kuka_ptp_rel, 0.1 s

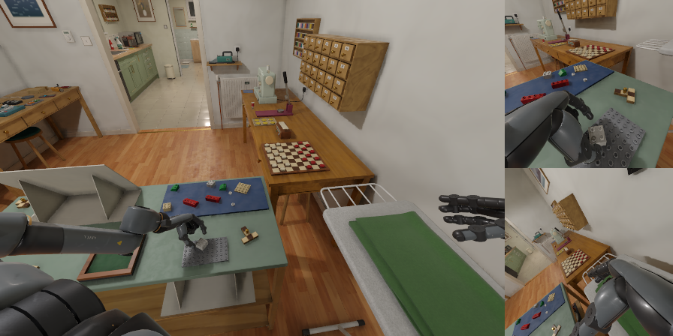R joints 11 70 3 114 -80 56 -122, 506 -163 397, -2 88 -47, 96 -11 -25, 96, tips 17 -13 122, 29 106 124, 6 107 125, -18 107 121. L joints -35 92 -21 105 8 11 108, 391 422 50, 2 -53 -85, -97 -21 11, 29, tips 17 -15 123, 26 -77 125, 6 -44 75, -13 -40 67. Torso joints 694. Camera 125 43 683, 69 39 -60, 49 -87 0

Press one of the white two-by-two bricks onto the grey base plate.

R: PTP_REL {A1 -0.07, A2 0.00, A3 0.07, A4 0.01, A5 0.03, A6 0.00, A7 -0.04}
L: PTP_REL {A1 1.84, A2 -1.07, A3 -1.97, A4 -0.62, A5 -0.38, A6 -0.34, A7 -0.39}
